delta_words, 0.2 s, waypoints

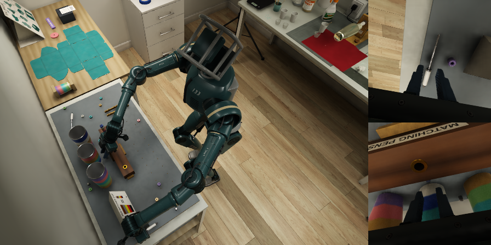R -442 1218 574, -42 86 -28, 55 0 -83, 26. L -196 1233 189, 9 99 8, -56 -1 83, 26. Base. Camera 1287, -1 84 54, 100 1 0

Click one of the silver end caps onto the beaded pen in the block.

R up 3 L right 0
